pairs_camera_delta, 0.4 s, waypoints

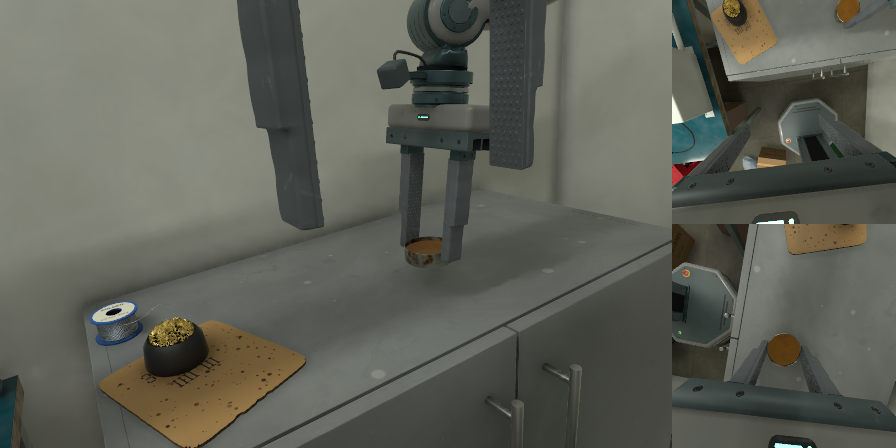R 115 24 578, -2 97 24, -57 -21 80, 59. L 43 -28 243, 10 94 31, 85 -25 46, 128. Camera 286, -10 -94 -32

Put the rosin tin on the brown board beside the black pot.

R: position x=-131 y=+21 z=-76 rotation rx=+1.8 ry=+16.4 rz=+5.1 grip=-10 | L: position x=-1 y=+1 z=+0 rotation rx=+0.1 ry=+0.0 rz=+0.0
